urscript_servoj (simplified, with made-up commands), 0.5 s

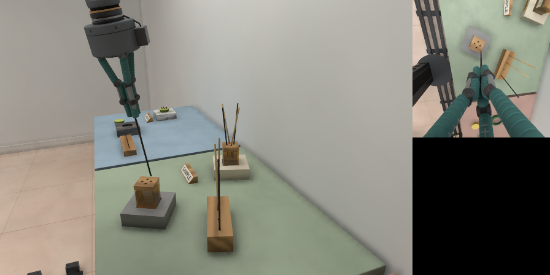R joints -5 -50 29 104 -19 46 97, 468 336 313, 15 8 -99, 74 66 16, 3. Torso joints 972. Camera 418 -362 505, 29 89 -36, 95 -32 -3
servoj([-0.0828, -0.8810, 0.5009, 1.8068, -0.3269, 0.7991, 1.6873])
rq_move(249)
set_torso([0.972])

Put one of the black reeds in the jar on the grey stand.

servoj([-0.1188, -0.9389, 0.5103, 1.8604, -0.3499, 0.7149, 1.8463])
rq_move(255)
